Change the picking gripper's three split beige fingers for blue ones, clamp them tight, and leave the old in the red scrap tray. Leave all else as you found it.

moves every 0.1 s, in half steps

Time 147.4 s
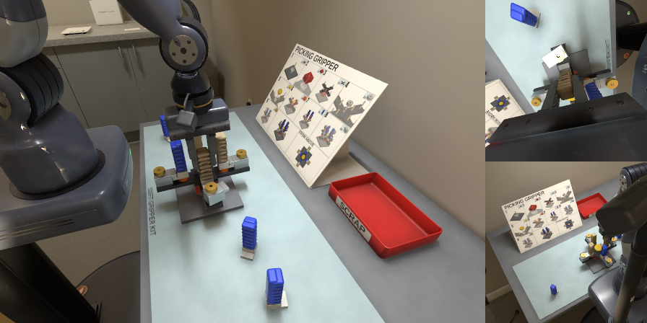C537 R475583357500600500405500469026e435450354

hold
hold
R499498498
R499488498
R500476500
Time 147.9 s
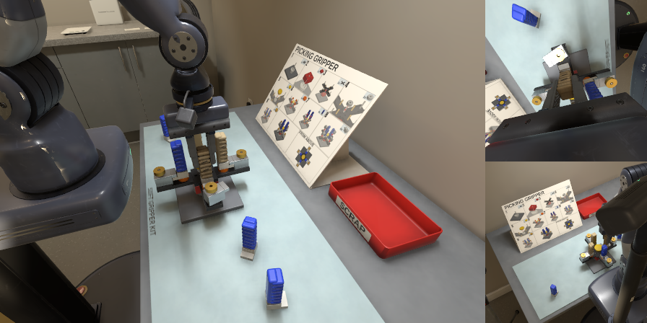C537 R475581357500600500405500469024e434450354

R500468500
R500462500
R499456498
R499456498
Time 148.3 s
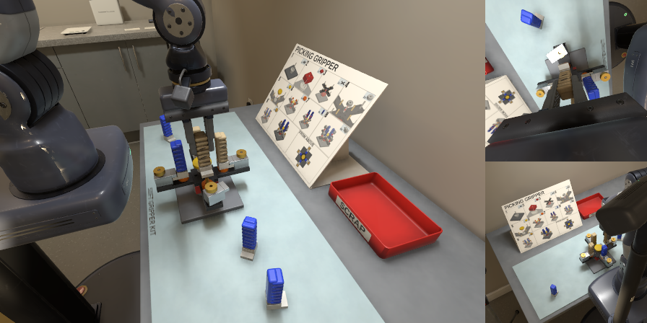C537 R475573357500600500405500469024e425447353

R500474500
R500492500
hold
hold
R529500492503512501500
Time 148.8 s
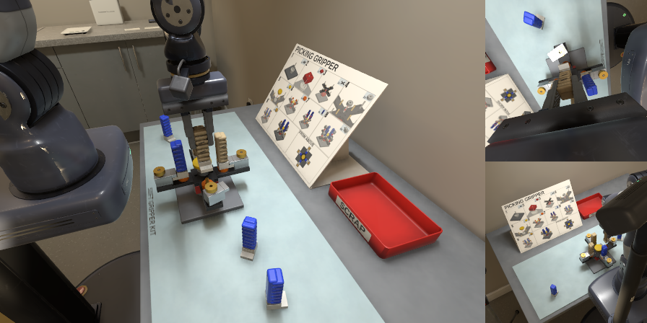C537 R475571357500600500405500469024e422446353

R563500485503528501500
R595504478500544500500
R615508474498554501500
R625516472500560500500
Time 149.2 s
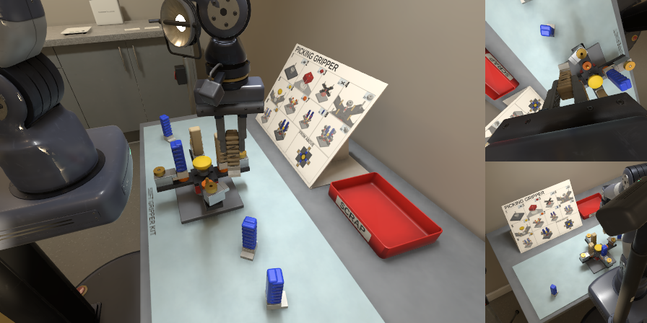C537 R494572353499600500400499498024e437451352

R626524469499562498500
R624530470499562498500
R623532473499560498500
R625534472499560498500
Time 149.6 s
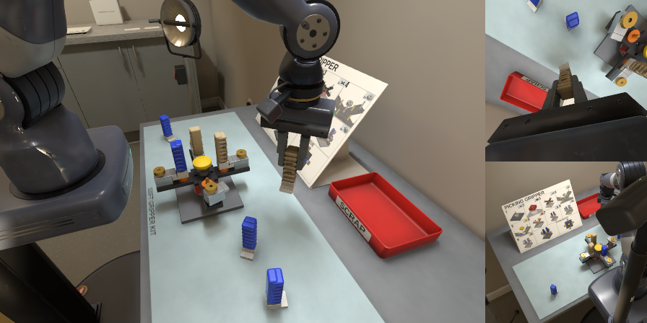C537 R521578347499600500410499544024e459462349

R624534470499560498500
R622534471501560497500
R625534472501562497500
R621532473500560500500
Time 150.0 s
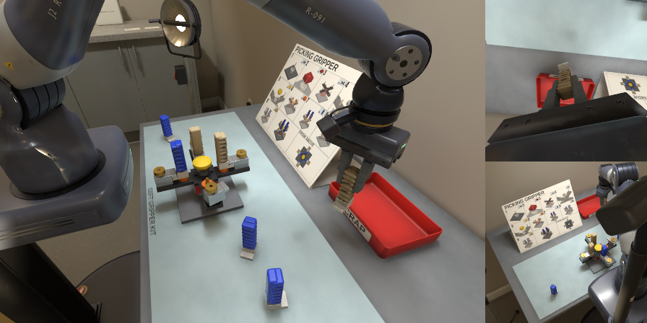C537 R549586340499600501439499579024e478481346

R616530476500556500500
R593526479499546498500
R565518484499532498500
R532506493499516498500
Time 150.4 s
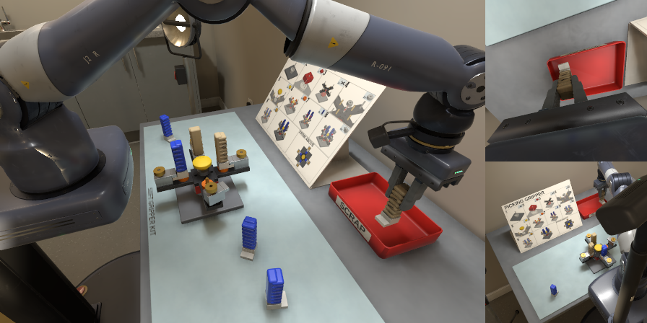C537 R569592335499600500469499595024e490504343

hold
hold
hold
R500498500
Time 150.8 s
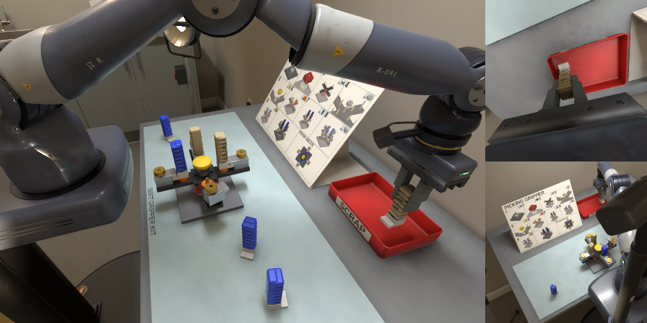C537 R570592335499600500472500596024e491506343

hold
R496512500
R491540499
R491554499
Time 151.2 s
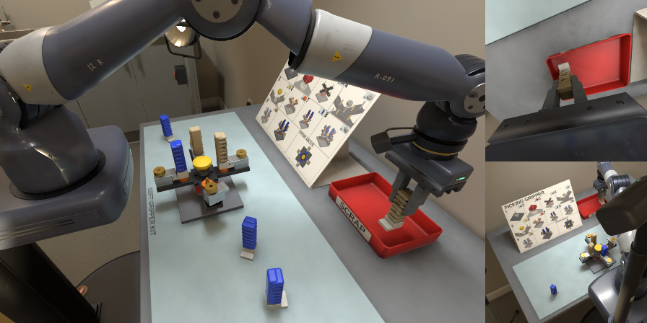C537 R570596335499600500471500596024e491507343

R494548500
R496536502
R498526501
R498516501
